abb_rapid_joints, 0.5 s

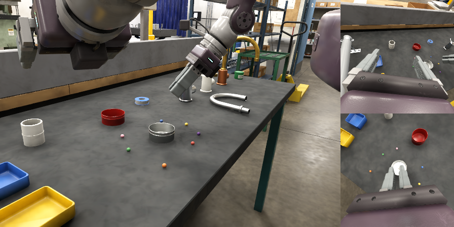R joints -9 20 59 95 144 33 6, 444 -51 135, 47 40 -78, 66 -75 1, 15. L joints 35 -2 73 96 -63 -57 -168, 448 257 248, 83 -33 -45, -38 -93 -1, 94. Torso joints 857. Camera 117 494 305, 50 -79 -35, -84 -55 5
T_ROB_R: MoveAbsJ [-9.5,20.0,58.8,94.6,143.8,33.0,5.5], vmax, fine, tool0;
T_ROB_R: g_MoveTo 15.4;
T_ROB_L: MoveAbsJ [35.1,-2.3,73.5,96.3,-63.3,-56.8,-168.1], vmax, fine, tool0;
T_ROB_L: g_MoveTo 94.0;
Set_torso [856.6];

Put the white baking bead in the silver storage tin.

T_ROB_R: MoveAbsJ [-8.4,17.2,58.2,97.7,141.9,32.7,6.4], vmax, fine, tool0;
T_ROB_L: MoveAbsJ [35.0,-2.4,73.5,96.4,-63.3,-56.7,-168.1], vmax, fine, tool0;
